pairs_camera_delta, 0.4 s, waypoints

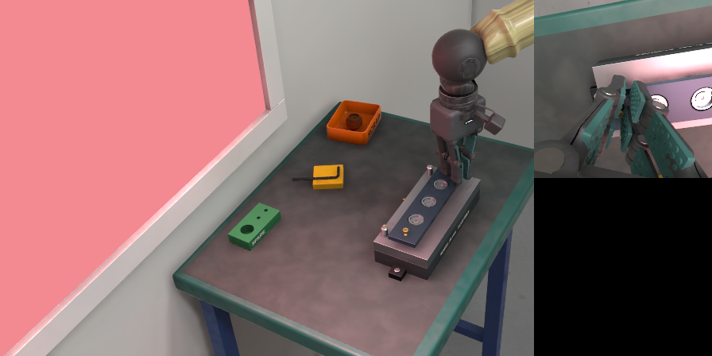R 342 -18 1328, 14 77 62, -86 40 -32, 8. Camera 1746, -13 -77 -62

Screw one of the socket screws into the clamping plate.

position x=-13 y=+2 z=+0 rotation rx=+7.3 ry=+40.2 rz=+32.5 grip=-8
